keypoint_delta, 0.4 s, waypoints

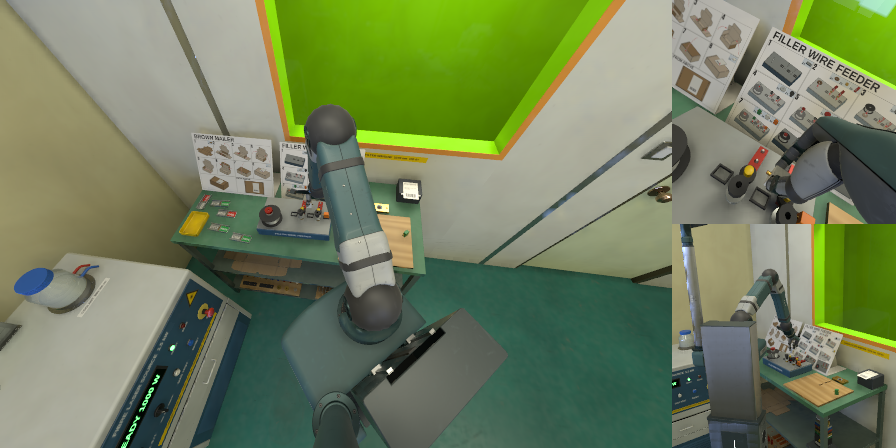R -124 782 651, -30 95 -5, 11 8 99, 4, tips 15 34 125, 16 60 126, 7 45 64. Base. Head -35 56. Camera 1797, 0 83 56, 100 0 0

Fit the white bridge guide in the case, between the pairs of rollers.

R497554499501501505500500496t501508498i501492498m500500500 B500500500
